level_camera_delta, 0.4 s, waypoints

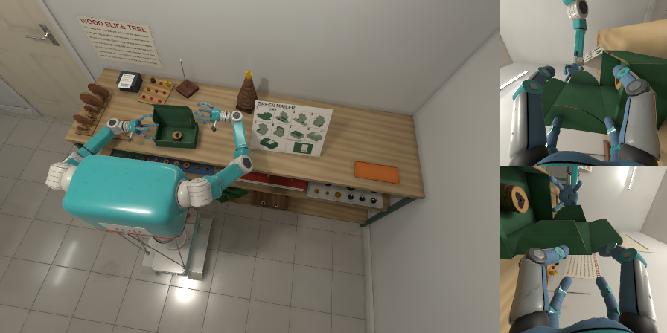R -226 1181 914, -98 0 19, 12 -78 62, 60, tips 0 -36 123, 37 0 123, 0 37 123, -36 0 123. L -489 1253 854, 100 -8 -4, 2 70 -71, 108, tips 0 61 124, 60 0 125, 0 -60 125, -60 0 125. Base. Camera 2176, 4 90 44, 100 -5 0

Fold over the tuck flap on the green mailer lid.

R500500500500500500501t500501500i500500500m500500500r499500500 L500502501500500500509t500504499i504500499m500493498r495500499 B500500500
